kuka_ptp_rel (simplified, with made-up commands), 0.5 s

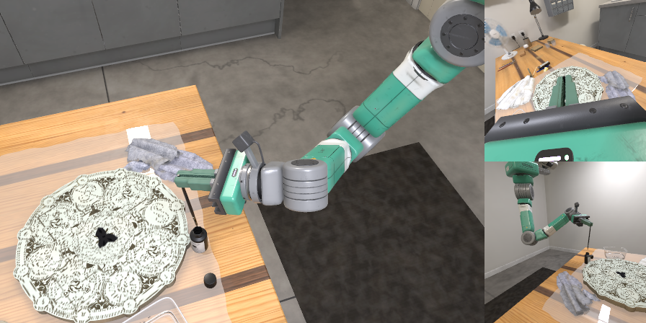R joints 132 20 -87 125 -45 -87 -126, 137 -493 251, -28 -92 -26, -96 29 0, 4. Torso joints 247. Base. Camera 607 -411 884, -63 3 -78, 4 100 1

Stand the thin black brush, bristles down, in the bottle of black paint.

PTP_REL {A1 4.89, A2 -1.72, A3 -4.88, A4 -1.64, A5 -1.68, A6 2.83, A7 1.83}
GRIP(0.0)
